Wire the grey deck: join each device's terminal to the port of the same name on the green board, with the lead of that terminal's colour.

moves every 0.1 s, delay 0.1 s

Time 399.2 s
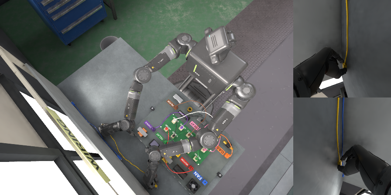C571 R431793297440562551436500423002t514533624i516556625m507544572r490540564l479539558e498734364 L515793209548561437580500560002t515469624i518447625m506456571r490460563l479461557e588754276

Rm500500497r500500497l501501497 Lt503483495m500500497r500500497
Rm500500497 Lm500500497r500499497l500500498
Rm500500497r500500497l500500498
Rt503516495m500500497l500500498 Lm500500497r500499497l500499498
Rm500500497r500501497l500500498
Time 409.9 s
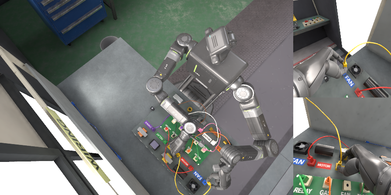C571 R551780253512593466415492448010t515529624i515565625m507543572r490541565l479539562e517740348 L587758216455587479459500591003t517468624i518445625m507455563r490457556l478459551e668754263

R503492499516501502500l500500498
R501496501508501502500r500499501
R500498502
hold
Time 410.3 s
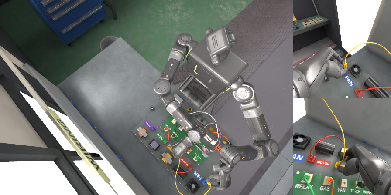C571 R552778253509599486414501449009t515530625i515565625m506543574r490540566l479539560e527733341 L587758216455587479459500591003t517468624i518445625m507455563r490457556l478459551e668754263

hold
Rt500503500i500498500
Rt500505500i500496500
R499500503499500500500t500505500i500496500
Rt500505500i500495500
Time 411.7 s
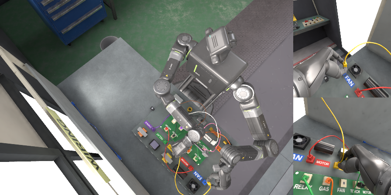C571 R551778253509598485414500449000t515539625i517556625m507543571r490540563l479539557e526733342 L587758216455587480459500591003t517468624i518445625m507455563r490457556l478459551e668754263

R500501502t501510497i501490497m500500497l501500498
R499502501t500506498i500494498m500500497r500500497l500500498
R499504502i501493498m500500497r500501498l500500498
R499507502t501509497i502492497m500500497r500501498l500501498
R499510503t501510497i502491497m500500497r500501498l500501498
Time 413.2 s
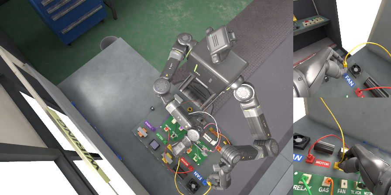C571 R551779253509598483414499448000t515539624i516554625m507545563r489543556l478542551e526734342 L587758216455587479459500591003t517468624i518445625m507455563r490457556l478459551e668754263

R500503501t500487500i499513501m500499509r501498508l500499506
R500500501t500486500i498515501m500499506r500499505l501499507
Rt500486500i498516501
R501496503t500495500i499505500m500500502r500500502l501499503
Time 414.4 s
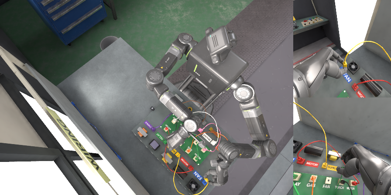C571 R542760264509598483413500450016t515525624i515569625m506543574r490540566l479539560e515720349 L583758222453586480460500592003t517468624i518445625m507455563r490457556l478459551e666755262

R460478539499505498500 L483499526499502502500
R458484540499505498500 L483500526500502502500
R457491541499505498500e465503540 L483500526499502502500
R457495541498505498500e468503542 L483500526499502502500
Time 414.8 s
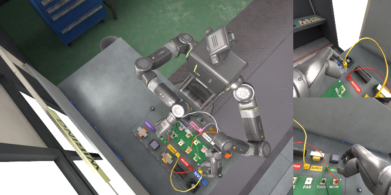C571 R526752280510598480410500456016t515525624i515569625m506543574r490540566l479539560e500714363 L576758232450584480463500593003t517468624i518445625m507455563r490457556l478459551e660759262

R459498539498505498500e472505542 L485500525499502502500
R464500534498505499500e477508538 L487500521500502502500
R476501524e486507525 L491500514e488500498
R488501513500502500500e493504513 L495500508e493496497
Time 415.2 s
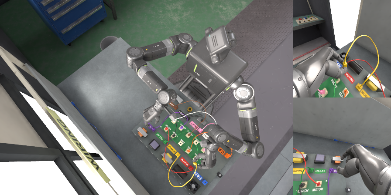C571 R510751295511597476407501463016t515525624i515569625m506543574r490540566l479539560e488715382 L570759241447583481465500594003t517468624i518445625m507455563r490457556l478459551e653762261

R496499506
hold
hold
hold
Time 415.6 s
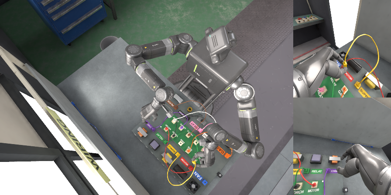C571 R508751297510597476407501464016t515525624i515569625m506543574r490540566l479539560e487716386 L569758242447583481465500594003t517468624i518445625m507455563r490457556l478459551e652760261

hold
hold
R501500500
hold
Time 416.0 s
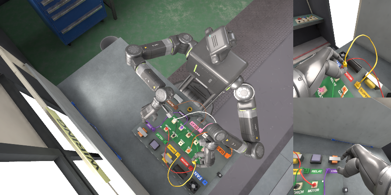C571 R508751297510597477407501464016t515525624i515569625m506543574r490540566l479539560e487716385 L569758242447583481465500594003t517468624i518445625m507455563r490457556l478459551e652760261

hold
hold
B499499501
B495495511
L500500502499500500500 B486489528
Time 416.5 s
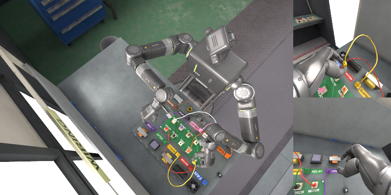C571 R508751296510597477407501463016t515525624i515569625m506543574r490540566l479539560e487716385 L569759242447583481465500594003t517468624i518445625m507455563r490457556l478459551e652760261

B478481547
R502498505 L502497505 B473476557
B472476558
B476480548
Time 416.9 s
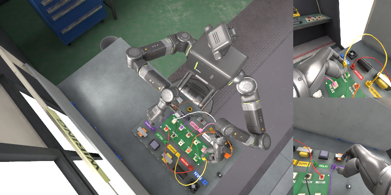C571 R520751296513597478412501453016t515525624i515569625m506543574r490540566l479539560e488715381 L587759248449582474455500589003t517468624i518445625m507455563r490457556l478459551e667760277

B484487532
hold
Lt503484495i502516493
hold
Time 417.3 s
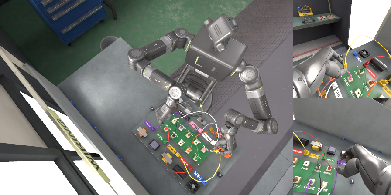C571 R530751297515597479417501444016t515525624i515569625m506543574r490540566l479539560e490716378 L601758257452582469446500584003t517468624i518445625m507455563r490457556l478459551e678760292

hold
hold
hold
hold
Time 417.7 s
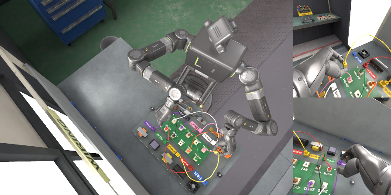C571 R530751296515597479417501445016t515525624i515569625m506543574r490540566l479539560e490716378 L601758256452582470446500584003t517468624i519446625m507455563r490457556l478459551e678760292

hold
hold
hold
R496499504 L499499503
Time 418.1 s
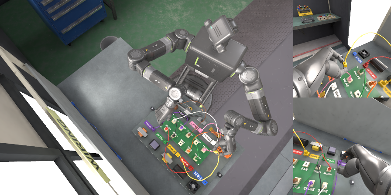C571 R530751296515597479417501445016t515525624i515569625m506543574r490540566l479539560e490716378 L601759256452582470446500584003t517468624i519446625m507455563r490457556l478459551e678760292

R490500508499501500500 L496499506e497496497
R476500516498503499500 L490500510499501500500e493493495
R463500523498504499500 L486500514498502500500e487497494
R453500529498505498500 L481503517497502498500t505484495i500516493e481499492
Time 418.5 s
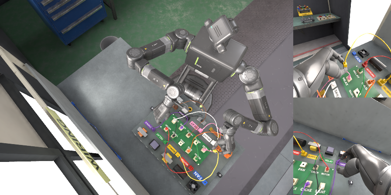C571 R525751299515596478416501446016t515525624i515569625m506543574r490540566l479539560e487716383 L599758257452582469447501585003t517468624i519446625m507455563r490457556l478459551e677759291

R448500531497506498500 L479505517497502497500e482490490
R447500532497506499500 L479507516496502496500e484481488
R447501533497506499500 L481509516496502496500e485477488
R448501532497506499500 L482513515496502495500t501483494i501515494e484478489
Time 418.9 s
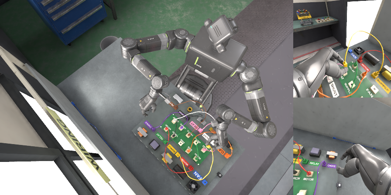C571 R505751311515595473412501453016t515525624i515569625m506543574r490540566l479539560e478720403 L591760264454582467449506586003t519469624i517446625m507455563r490457556l478459551e671755287

R448500532497506499500 L483515513496502495500e482481491
R449500532497505499500 L486520512496502496500e483491494
R452500531497505499500 L489524510497501497500e486501497
R462499526498504499500 L493527508t500484495e491509500
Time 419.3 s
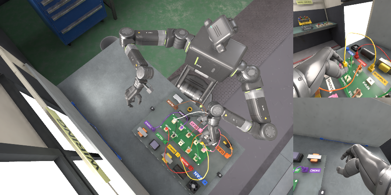C571 R484751324514594468408500460016t515525624i515569625m506543574r490540566l479539560e475724424 L584767269459583463452515587003t520468624i516445625m507455563r490457556l478459551e664747284

R473499519499503500500 L497527504e497512502
R486501510 L500521502500501500500
R496500503 L501511501t499484495
hold
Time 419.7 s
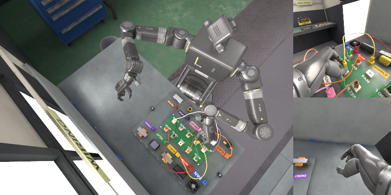C571 R471751332514593465407500464016t515525624i515569625m506543574r490540566l479539560e475725436 L582777271459583462453517587003t519468624i516445625m507455563r490457556l478459551e663751284

L501501501
hold
hold
hold
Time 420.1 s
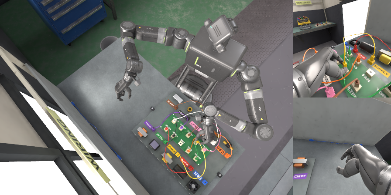C571 R471751332514593465407500464016t515525624i515569625m506543574r490540566l479539560e475725436 L582778271459583462453517587003t517468624i516445625m507455563r490457556l478459551e663751284

hold
hold
R501499500
hold
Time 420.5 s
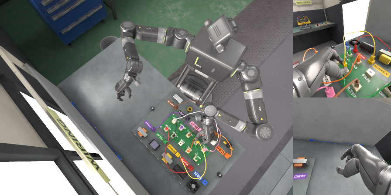C571 R471751332513593465407500464016t515525624i515569625m506543574r490540566l479539560e475725436 L582778271459583462453517587003t517468624i516445625m507455563r490457556l478459551e663751284

hold
Lt500484495i503516493
hold
hold
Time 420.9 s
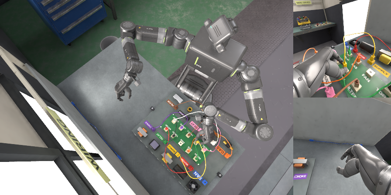C571 R471751332513593465407500464016t515525624i515569625m506543574r490540566l479539560e475725435 L582778271459583462453517587003t517468624i516445625m507455563r490457556l478459551e663751284

L501503501497500499500
L500505501495500498500
L500507501495501498500
L501506501496503499500
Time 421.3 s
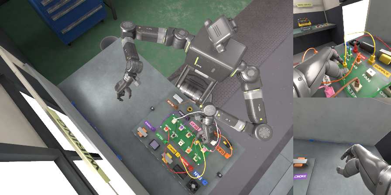C571 R471751332513593465407500464016t515525624i515569625m506543574r490540566l479539560e475725435 L582779271460582459454521586003t516469624i516446625m507455563r490457556l478459551e662752284

L502506500498508500500
R502500501 L502505499499514500500
L502505498500518500500
L502505498500518500500e532489506
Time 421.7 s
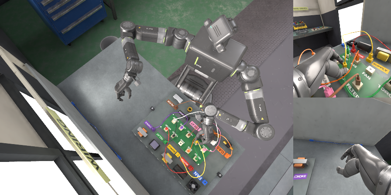C571 R471751332514593465407500464016t515525624i515569625m506543574r490540566l479539560e475725435 L582781271456581460463524590003t516469624i516446625m507455563r490457556l478459551e667752285

L503505498500517500500
L503504499500514500500
L502504501500503499500
L500504503501491499500
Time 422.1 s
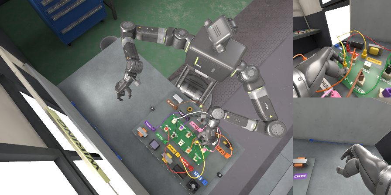C571 R471751332514593465407500464016t515525624i515569625m506543574r490540566l479539560e475725435 L582781270448581471485524596003t517469624i516446625m507455563r490457556l478459551e680747288

L498503503501485500500t499483494i503515494
L498503502500483500500
L499503502500482499500
L500503501500482499500e466507494
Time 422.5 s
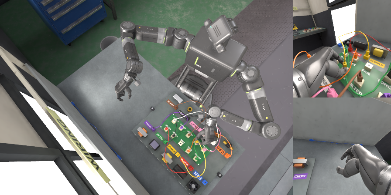C571 R471751332513593465407500464016t515525624i515569625m506543574r490540566l479539560e475725435 L582782271453581464470524592003t516468624i518446625m507455563r490457556l478459551e671751286

L500503501500486500500e472497494
L501503501500490500500e479489494
hold
Li501517493
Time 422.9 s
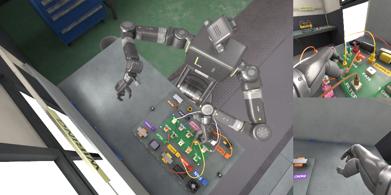C571 R471751332513593465407500464016t515525624i515569625m506543574r490540566l479539560e475725435 L582782271461580455452524584002t515467623i518445625m507455563r490457556l478459551e660751284

L502503500500499499500
hold
hold
hold
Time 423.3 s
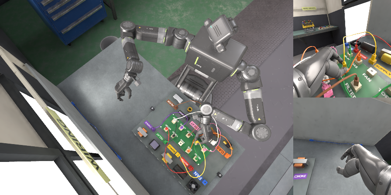C571 R471751332514593465407500464016t515525624i515569625m506543574r490540566l479539560e475725435 L582782271462581454451525584002t515467623i516445625m507455563r490457556l478459551e659750283

hold
hold
L501501500t501485495e498497499
L501500501t501489497i502511495m500500502r500501502l500500501e497495498
Lt500497500i500500499m500501504r500501504l501501503
